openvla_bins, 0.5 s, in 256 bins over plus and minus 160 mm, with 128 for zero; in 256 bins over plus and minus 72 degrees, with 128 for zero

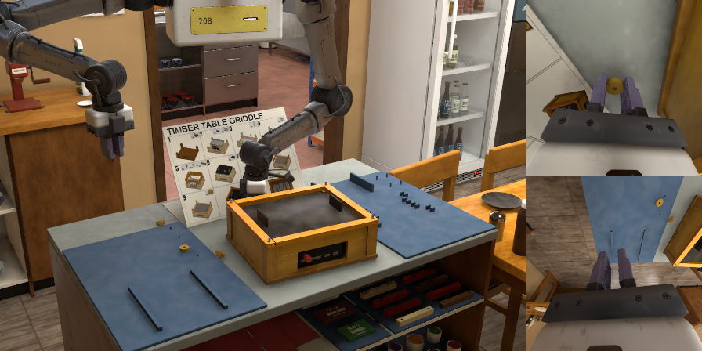R -351 -57 1481, 0 92 38, 78 -24 58, 15. L -21 100 1879, 0 93 38, 1 38 -93, 25. Base. Camera 846, 0 -92 -38

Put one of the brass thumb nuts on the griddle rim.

128 128 128 128 128 128 41 167 69 102 129 116 123 0 128 128 128
